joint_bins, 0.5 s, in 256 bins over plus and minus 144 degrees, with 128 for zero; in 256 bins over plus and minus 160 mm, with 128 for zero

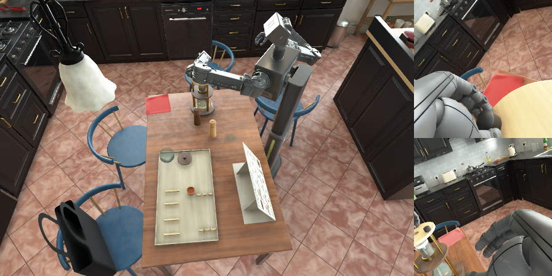R joints -49 43 67 130 120 -67 22, 301 -343 448, 8 86 -50, 100 -9 0, 27, tips 13 20 105, 18 59 106, 3 59 106, -11 60 102, -23 61 92. L joints 106 30 -118 101 61 -68 96, 579 122 346, -1 0 -100, -96 -28 0, 18, tips 15 -24 104, 20 -55 104, 5 -54 104, -8 -34 51, -17 -33 46. Torso joints 863. Base. Camera -268 1220 1516, 32 -49 -81, -84 -55 0

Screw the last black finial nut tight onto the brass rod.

128 128 128 128 128 128 128 86 128 128 128 128 128 128 128 128 128 128 128 128 128 128 128 129 131 127 129 128 135 119 8 126 128 128 128 128 128 128 127 128 128 128 126 128 128 127 128 128 128 128
